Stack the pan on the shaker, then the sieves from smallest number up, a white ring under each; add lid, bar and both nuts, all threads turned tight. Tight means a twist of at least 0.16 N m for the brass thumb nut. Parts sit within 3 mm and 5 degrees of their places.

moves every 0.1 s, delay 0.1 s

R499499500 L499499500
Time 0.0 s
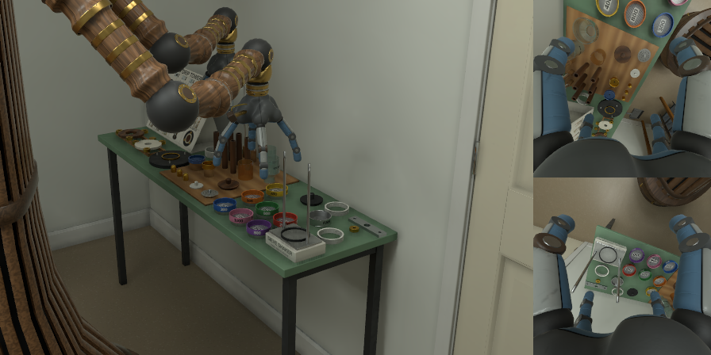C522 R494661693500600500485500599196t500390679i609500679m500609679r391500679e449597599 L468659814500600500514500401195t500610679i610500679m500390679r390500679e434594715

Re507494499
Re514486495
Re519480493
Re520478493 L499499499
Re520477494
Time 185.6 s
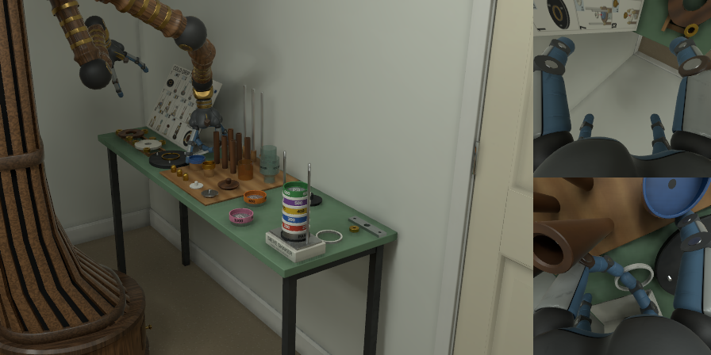C522 R447727889507600493421510560000t500490662i616500677m500509660r384500677e440598808 L349673981520582554510553416195t500610679i610500679m500390679r390500679e354639843

R499506499
R499508499
R500507499
R500508499
R499510498t500504498m500496498
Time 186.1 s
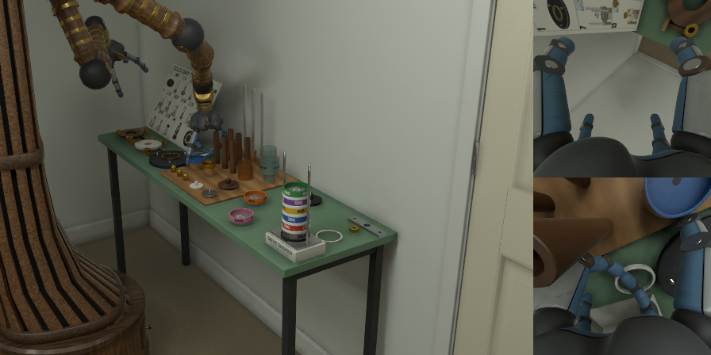C522 R447730889506600492421510560000t500489662i619499676m500509660r384500676e437600810 L349673981520582554510553416195t500610679i610500679m500390679r390500679e354639843

R499512497t500501499i498500501m500498499
R499515497t500499500i498501501m500500499
Rm500501499
R498515496t500498499m500502499
Rt500497499m500503500
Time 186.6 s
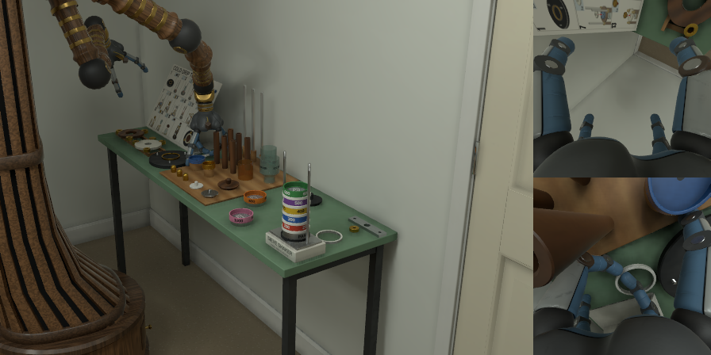C522 R448731890506600492421509560003t500488662i622499674m500510660r381499675e436600811 L349673981520582554511553416195t500610679i610500679m500390679r390500679e354639843

Rt500494500i501501500m500507501r498501499
Rt500494501i511502494m500507502r487501493
Ri521502487m500506502r477502486
R498508496i516502489r480502487
R499500497i512502490m500502501r487502490
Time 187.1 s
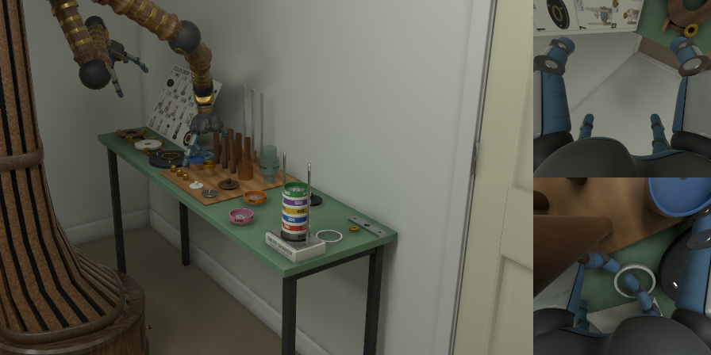C522 R447734889506600492421510560018t500481663i643500661m500518662r359500662e435602810 L349673981520582554510553416195t500610679i610500679m500390679r390500679e354639843

R499491498m500501501r488501489
R499486499i509500492r496500496e508491497
R500485499i501499498r501499501e508490498
R500487499i498499501e505493498
R499492499i499499501
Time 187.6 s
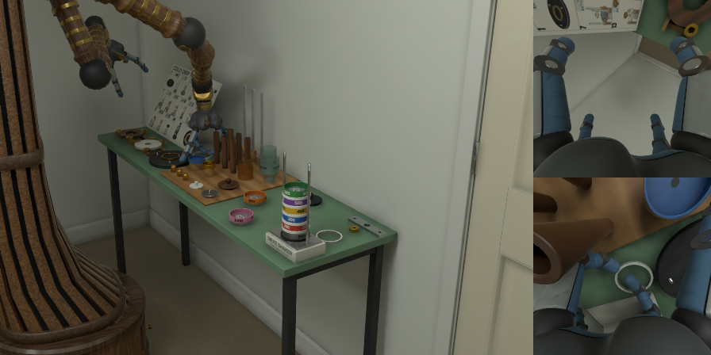C522 R447728889507600493421510560019t500481663i644500659m500519663r353500656e439598808 L349673981520582554510553416195t500610679i610500679m500390679r390500679e354639843

R499497499i502500499
hold
hold
hold
R499505499502501502500
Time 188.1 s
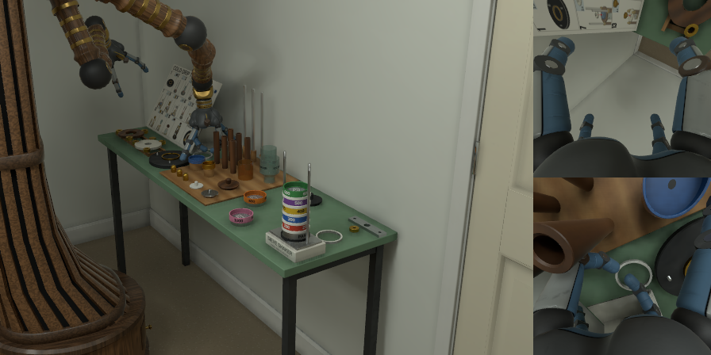C522 R447727889507600493421510560019t500481663i646500658m500519663r354500657e440597808 L349673981520582554510553416195t500610679i610500679m500390679r390500679e354638843

R499512499503501504500
R499514498503501504500
R500513499503500503500
R499510499
R499507499
